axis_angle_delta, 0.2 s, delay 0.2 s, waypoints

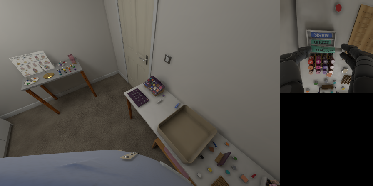R 265 -962 118, -10 5 -99, -85 51 12, 92, tips 0 -58 176, 15 55 178, -15 56 178. Base. Camera 125 13 968, 61 22 -76, 33 -95 -1

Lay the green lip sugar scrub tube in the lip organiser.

position: -0.1 -0.1 -2.4; rotation: -0.05 -0.03 1.00 1.0; gripper: 7.7; thumb: 0.0 0.5 0.0; index: 0.0 -0.4 0.0; middle: 0.0 -0.5 0.0
base: 0.0 0.0 0.0
